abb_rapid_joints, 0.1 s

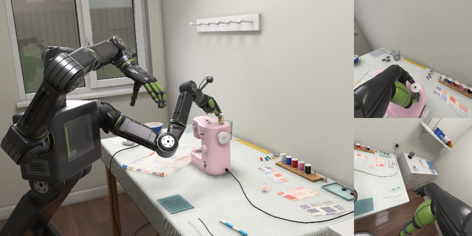R joints 136 7 -82 96 -80 98 -91, 356 65 464, 0 0 -100, 100 0 0, 96, tips 15 -12 123, 21 106 124, 4 106 125, -13 107 122, -28 104 102. L joints 61 9 48 101 -41 -89 32, 460 618 293, 57 9 -82, 14 -99 -2, 12, tips 16 -28 124, 16 -64 126, 6 -46 62, -10 -43 56, -22 -42 51. Torso joints 373. Camera 939 -1101 718, -37 90 -23, 93 36 -6
T_ROB_R: MoveAbsJ [136.1,7.5,-82.1,95.6,-80.1,98.0,-90.5], vmax, fine, tool0;
T_ROB_R: g_MoveTo 96.0;
T_ROB_R: Set_thumb [14.9,-12.0,123.1];
T_ROB_R: Set_index [21.1,105.6,124.2];
T_ROB_R: Set_middle [3.9,106.3,125.3];
T_ROB_R: Set_ring [-12.6,106.7,121.6];
T_ROB_R: Set_little [-28.2,104.3,102.2];
T_ROB_L: MoveAbsJ [60.6,9.3,48.3,101.3,-40.6,-88.9,31.8], vmax, fine, tool0;
T_ROB_L: g_MoveTo 12.3;
T_ROB_L: Set_thumb [15.6,-27.5,124.2];
T_ROB_L: Set_index [16.1,-64.0,125.6];
T_ROB_L: Set_middle [6.5,-45.5,62.5];
T_ROB_L: Set_ring [-10.0,-42.8,56.0];
T_ROB_L: Set_little [-21.9,-42.1,50.6];
Set_torso [372.8];

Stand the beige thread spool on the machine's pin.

T_ROB_L: MoveAbsJ [58.8,10.3,47.3,101.4,-39.0,-89.8,33.3], vmax, fine, tool0;
T_ROB_L: g_MoveTo 0.0;
T_ROB_L: Set_thumb [16.2,-39.9,121.0];
T_ROB_L: Set_index [17.5,-52.0,122.2];
T_ROB_L: Set_middle [6.4,-45.6,62.4];
T_ROB_L: Set_ring [-10.1,-43.0,55.9];
T_ROB_L: Set_little [-21.5,-42.1,50.5];
